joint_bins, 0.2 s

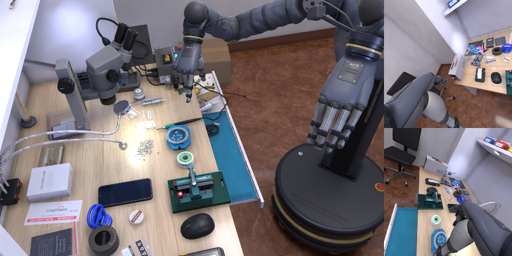R joints 9 58 23 111 72 -88 3, 468 -430 228, 3 13 -99, 98 18 5, 72, tips 15 -12 123, 15 106 124, 6 44 75, -10 40 66, -21 39 60. L joints 106 8 -71 69 64 -97 56, 624 -9 427, 0 0 -100, -100 0 0, 96, tips 15 12 123, 21 -106 124, 4 -106 125, -13 -107 122, -28 -104 102. Torso joints 643. Camera 1154 75 923, -55 -43 -71, -57 82 -5

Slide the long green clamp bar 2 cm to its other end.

155 114 92 113 115 136 107 190 128 128 128 128 128 128 128 128 128 128 128 128 128 128 128 128 128 128 129 128 128 128 255 128 128 128 128 128 128 128 128 128 128 128 128 128 128 128 129
